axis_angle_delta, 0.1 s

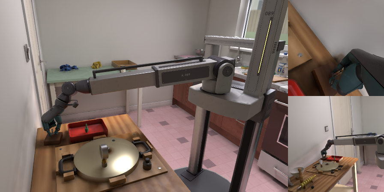R 823 -396 893, 0 0 -100, 100 1 0, 0, tips 15 37 121, 16 64 122, 6 33 81, -8 30 73, -17 31 64. Base. Camera 1066 520 1413, -63 -69 -35, -75 67 3

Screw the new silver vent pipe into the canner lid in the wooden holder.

position: 0.0 0.0 1.3; thumb: 0.1 1.0 -0.4; index: 0.2 -1.1 -0.3; middle: 0.1 -0.1 -0.4; ring: 0.0 -0.1 -0.4; little: 0.0 -0.1 -0.4
base: 0.0 0.0 0.0
